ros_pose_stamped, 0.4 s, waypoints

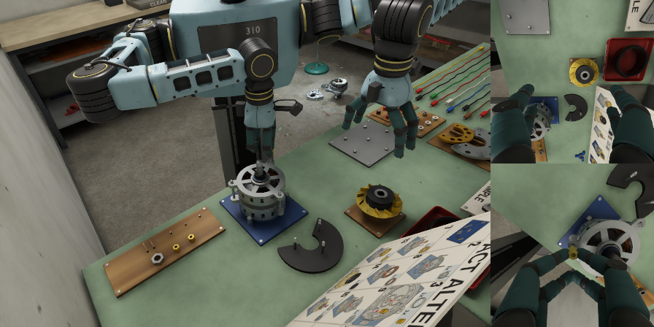R 321 19 143, -1 0 -100, 95 -32 -1, 6, tips 19 -10 129, 19 12 131, -19 5 128, -19 -4 128. L 423 241 220, 0 0 -100, 87 49 0, 108, tips 19 62 132, 19 -62 131, -19 -62 131, -19 63 131. Base. Camera 917 -51 611, -76 3 -65, 11 99 -9
right_pose: {position: {x: 0.3212, y: 0.0192, z: 0.1430}, orientation: {x: -0.812, y: -0.584, z: 0.003, w: 0.002}}
right_gripper: {position: 0.0057}
right_thumb: {thumb_x: 0.0185, thumb_y: -0.0097, thumb_z: 0.1294}
right_index: {index_x: 0.0186, index_y: 0.0122, index_z: 0.1309}
right_middle: {middle_x: -0.0186, middle_y: 0.0051, middle_z: 0.1277}
right_ring: {ring_x: -0.0186, ring_y: -0.0041, ring_z: 0.1276}
left_pose: {position: {x: 0.4230, y: 0.2410, z: 0.2198}, orientation: {x: -0.506, y: -0.863, z: -0.001, w: 0.002}}
left_gripper: {position: 0.1083}
left_thumb: {thumb_x: 0.0188, thumb_y: 0.0620, thumb_z: 0.1315}
left_index: {index_x: 0.0186, index_y: -0.0625, index_z: 0.1314}
left_middle: {middle_x: -0.0186, middle_y: -0.0623, middle_z: 0.1311}
left_ring: {ring_x: -0.0186, ring_y: 0.0625, ring_z: 0.1311}
base: {forward: 0.0000, left: 0.0000, turn_left: 0.000}

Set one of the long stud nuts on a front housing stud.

right_pose: {position: {x: 0.3210, y: 0.0194, z: 0.1233}, orientation: {x: -0.812, y: -0.584, z: 0.002, w: 0.003}}
right_gripper: {position: 0.0000}
right_thumb: {thumb_x: 0.0185, thumb_y: 0.0173, thumb_z: 0.1134}
right_index: {index_x: 0.0186, index_y: -0.0318, index_z: 0.0939}
right_middle: {middle_x: -0.0186, middle_y: -0.0297, middle_z: 0.0987}
right_ring: {ring_x: -0.0186, ring_y: 0.0300, ring_z: 0.0985}
left_pose: {position: {x: 0.4228, y: 0.2410, z: 0.2198}, orientation: {x: -0.506, y: -0.863, z: -0.001, w: 0.002}}
left_gripper: {position: 0.1089}
left_thumb: {thumb_x: 0.0188, thumb_y: 0.0623, thumb_z: 0.1314}
left_index: {index_x: 0.0186, index_y: -0.0629, index_z: 0.1312}
left_middle: {middle_x: -0.0186, middle_y: -0.0628, middle_z: 0.1318}
left_ring: {ring_x: -0.0186, ring_y: 0.0629, ring_z: 0.1315}
base: {forward: 0.0001, left: -0.0002, turn_left: 0.000}
